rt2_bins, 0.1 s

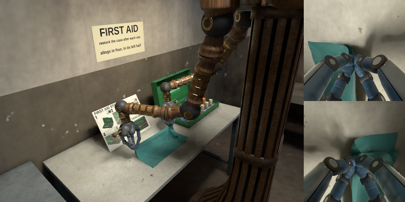R 505 -57 885, -18 9 -98, -61 78 18, 0, tips 0 -8 179, 10 1 181, 3 12 178, -11 0 179. L 548 319 886, -20 -5 -98, 76 62 -18, 1, tips 0 10 180, 10 0 180, 1 -10 179, -11 2 179. Base. Camera -231 1122 1678, 56 -73 -40, -81 -59 -5

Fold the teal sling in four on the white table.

0 134 127 123 128 129 126 255 128 128 128 128 128 128 128 128 128 128 128 128 134 128 123 128 129 128 255 128 128 128 128 128 128 128 128 128 128 128 128 128 128 128
